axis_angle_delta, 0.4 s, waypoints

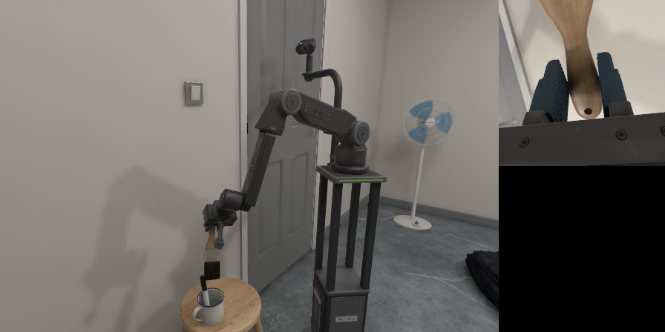R 501 77 747, 33 -62 -71, 94 30 17, 30. Camera 444 931 1148, -8 -97 -22, -100 8 0

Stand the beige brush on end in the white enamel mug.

position: -0.5 5.9 -1.0; rotation: -0.80 -0.12 0.59 25.1; gripper: 0.0
